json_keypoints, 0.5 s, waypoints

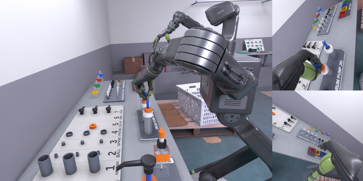R 325 -345 335, 0 0 -100, 100 0 0, 96, tips 15 -12 123, 21 106 124, 4 106 125, -13 107 122, -28 104 102. L 387 108 136, -2 1 -100, -87 49 2, 0, tips 16 -39 122, 24 -56 124, 6 -49 120, -10 -40 59, -21 -40 53. Base. Camera 281 833 413, 20 -93 -31, -98 -19 -4
{"right": {"points": [324.5, -345.2, 454.8, 266.7, -344.9, 334.7, 382.7, -344.9, 334.9], "thumb": [14.9, -12.0, 123.1], "index": [21.1, 105.6, 124.2], "middle": [3.9, 106.3, 125.3], "ring": [-12.5, 106.7, 121.6], "little": [-28.2, 104.3, 102.2]}, "left": {"points": [390.1, 106.7, 255.8, 378.7, 113.0, 136.0, 396.2, 103.3, 135.5], "thumb": [15.9, -38.5, 122.3], "index": [24.2, -55.7, 123.7], "middle": [5.5, -48.7, 119.9], "ring": [-9.6, -40.0, 58.9], "little": [-21.2, -39.8, 53.2]}, "base": [0.0, 0.0, 0.000]}

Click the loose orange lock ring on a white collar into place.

{"right": {"points": [326.9, -344.8, 454.3, 268.8, -344.7, 334.4, 384.8, -344.7, 334.3]}, "left": {"points": [391.2, 106.5, 245.5, 375.1, 115.3, 126.3, 396.3, 103.8, 125.0], "thumb": [15.7, -38.1, 122.4], "index": [22.9, -56.6, 124.3], "middle": [6.5, -56.2, 124.3], "ring": [-10.6, -42.7, 58.4], "little": [-21.4, -41.5, 53.1]}, "base": [0.0, -0.1, 0.000]}
